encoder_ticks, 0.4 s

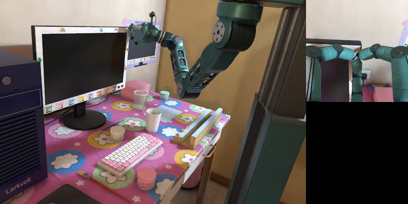R joints 61 35 100 94 -69 63, 527 -406 446, 93 -36 2, -31 -83 -46, 10, tips 0 -14 136, 11 6 136, -12 7 137. Torso joints 626. Base. Camera 188 798 548, 14 -92 -36, -98 -19 11
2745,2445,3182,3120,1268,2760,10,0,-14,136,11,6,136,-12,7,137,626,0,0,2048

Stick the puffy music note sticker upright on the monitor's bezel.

2761,2429,3217,3124,1259,2780,0,0,-13,136,10,6,136,-9,6,135,626,0,0,2048
